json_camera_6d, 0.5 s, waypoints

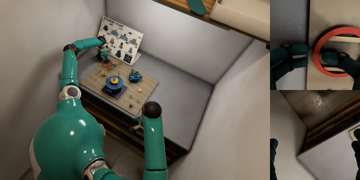R 39 210 822, -11 57 82, -49 -75 45, 126, tips 0 -75 146, 12 74 147, -12 74 147. L -290 -261 1524, -9 57 82, 87 45 -22, 20, tips 0 19 130, 12 -18 130, -12 -18 130. Base. Camera 1145, 11 -57 -82
{"right": {"position": [0.039, 0.210, 0.822], "rotation": [-0.865, 0.353, -0.356, -0.490, -0.745, 0.452], "gripper": 0.126, "thumb": [0.000, -0.075, 0.146], "index": [0.012, 0.074, 0.147], "middle": [-0.012, 0.074, 0.147]}, "left": {"position": [-0.290, -0.261, 1.524], "rotation": [0.488, -0.689, 0.536, 0.868, 0.447, -0.216], "gripper": 0.020, "thumb": [0.000, 0.019, 0.130], "index": [0.012, -0.018, 0.130], "middle": [-0.012, -0.018, 0.130]}, "base": [0.000, 0.000, 0.000]}

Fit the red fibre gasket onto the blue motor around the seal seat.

{"right": {"position": [0.039, 0.210, 0.822], "rotation": [-0.865, 0.352, -0.356, -0.490, -0.745, 0.453], "gripper": 0.126, "thumb": [0.000, -0.075, 0.146], "index": [0.012, 0.074, 0.147], "middle": [-0.012, 0.074, 0.147]}, "left": {"position": [-0.290, -0.261, 1.524], "rotation": [0.488, -0.689, 0.537, 0.868, 0.447, -0.215], "gripper": 0.005, "thumb": [0.000, 0.012, 0.130], "index": [0.012, -0.010, 0.130], "middle": [-0.012, -0.009, 0.130]}, "base": [0.000, 0.000, 0.000]}
